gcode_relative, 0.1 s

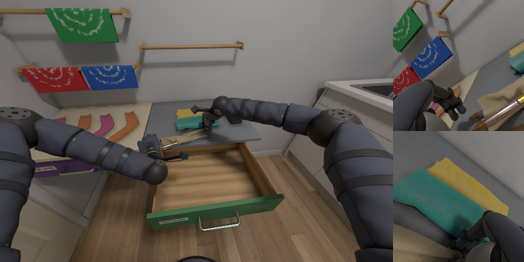R 685 -48 821, -2 8 -100, 98 19 -1, 0, tips 15 37 125, 24 50 126, 7 49 126, -10 42 61, -22 40 55. L 552 188 829, 57 24 -79, -72 -33 -62, 33, tips 15 -21 125, 24 -70 126, 6 -68 126, -10 -40 66, -21 -39 59. Base. Head 0 39. Camera 136 0 1255, 78 0 -63, 0 -100 0

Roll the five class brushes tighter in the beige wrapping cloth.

T2 G91 G1 X-0.3 Y-2.0 Z0.0 A0.3 B-0.2 C0.2 S27.7
T2 M100 (index) 0.0 2.9 0.0
T2 M100 (middle) 0.0 1.1 0.1
